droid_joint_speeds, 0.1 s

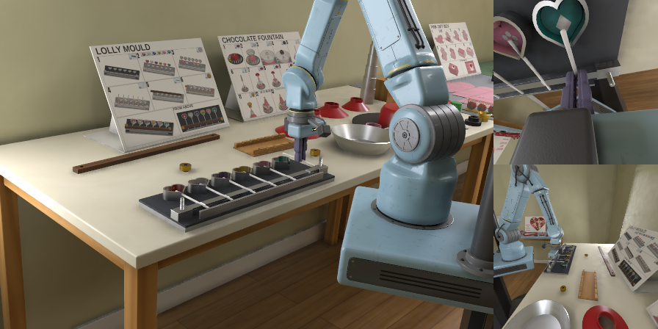R joints 42 30 6 134 -16 24 -2, 334 -208 841, -7 4 -100, -52 -85 0, 4. Torso joints 490. Base. Camera 145 1149 1303, 22 -91 -34, -96 -26 7

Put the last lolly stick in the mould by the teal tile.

[0.00, 0.01, 0.00, 0.02, 0.00, -0.02, 0.01, 0.98, -0.001, 0.000, 0.000, 0.00]
